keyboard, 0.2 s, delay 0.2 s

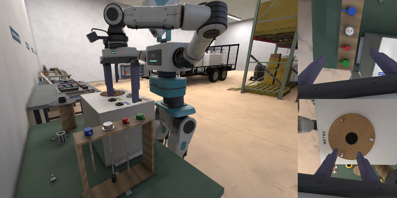R -261 148 965, -1 100 0, -88 -1 -48, 55. L -101 131 491, 0 100 0, -78 0 63, 128. Base. Camera 522, 0 28 96, 100 2 0

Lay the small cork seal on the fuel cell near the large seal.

R> a6 f1 w15 e8
